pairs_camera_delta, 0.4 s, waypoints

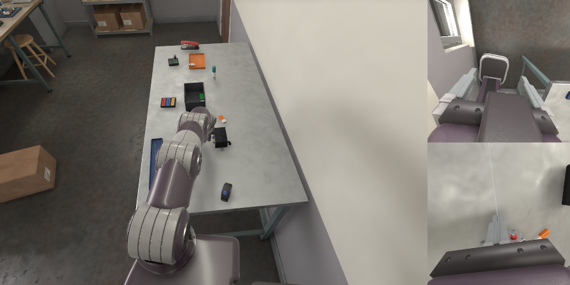R -53 -27 1125, -12 31 94, -10 -95 29, 0. L -471 453 534, 0 61 79, 7 -79 61, 94. Camera 1714, 0 -61 -79

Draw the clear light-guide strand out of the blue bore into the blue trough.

R: position x=-6 y=-16 z=-22 rotation rx=+0.0 ry=-0.1 rz=+0.0 | L: position x=+0 y=+0 z=+0 rotation rx=+0.1 ry=+0.0 rz=+0.0
